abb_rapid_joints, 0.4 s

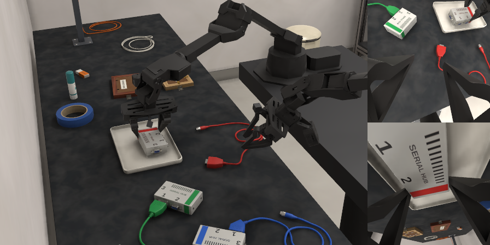R joints 26 56 44 -16 84 116, 592 -275 30, 6 -28 -96, 100 4 5, 59. L joints 63 31 84 -42 38 -117, 399 -16 115, 61 -29 -74, -46 -89 -2, 50. Camera 811 897 773, -23 -82 -52, -96 29 -4
T_ROB_R: MoveAbsJ [25.9,56.3,43.7,-16.4,84.4,116.2], vmax, fine, tool0;
T_ROB_R: g_MoveTo 59.4;
T_ROB_L: MoveAbsJ [63.2,30.5,83.7,-42.2,37.6,-116.7], vmax, fine, tool0;
T_ROB_L: g_MoveTo 50.1;

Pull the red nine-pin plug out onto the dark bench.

T_ROB_R: MoveAbsJ [25.9,56.5,43.9,-16.4,84.1,116.6], vmax, fine, tool0;
T_ROB_R: g_MoveTo 66.0;
T_ROB_L: g_MoveTo 49.7;
